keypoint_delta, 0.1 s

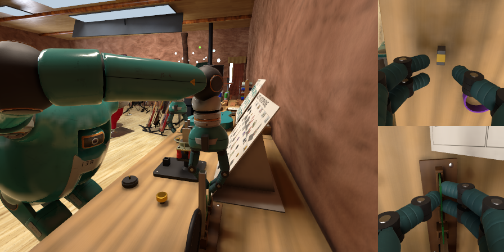R 48 247 388, 5 100 -2, 96 -6 -26, 0, tips 0 -8 145, 12 7 146, -12 7 147. L -58 258 896, -2 100 0, 97 2 -24, 24, tips 0 21 145, 12 -20 147, -12 -20 147. Base. Camera 328, 0 26 97, 100 1 0

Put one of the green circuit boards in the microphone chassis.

R500500500t500507497i500494498m500494497 L499516501496501501505501499t500500500i500500500m500500500
